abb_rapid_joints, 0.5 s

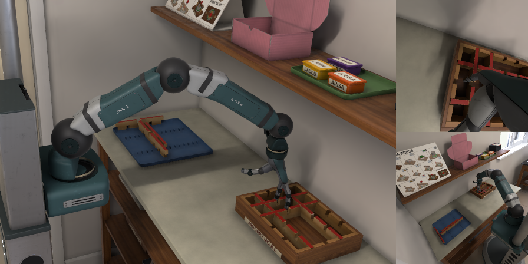R joints 20 50 72 59 13, 608 -174 81, -51 32 -80, 67 -43 -61, 96, tips 15 -36 106, 25 116 120, 0 148 105. Torso joints 616. Base. Camera -215 -1279 908, 42 80 -42, 89 -45 5
MoveAbsJ [19.8,49.9,71.7,58.8,12.5], vmax, fine, tool0;
g_MoveTo 96.0;
Set_thumb [14.9,-36.1,106.4];
Set_index [25.5,115.7,119.9];
Set_middle [0.2,148.2,105.0];
Set_torso [616.0];
Set_base [0.0,0.0,0.0];

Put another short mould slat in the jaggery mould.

MoveAbsJ [15.4,42.7,78.3,59.0,25.0], vmax, fine, tool0;
Set_thumb [14.8,-36.5,105.9];
Set_index [25.5,116.2,119.9];
Set_middle [5.1,148.9,106.2];
Set_base [0.0,0.0,-0.1];
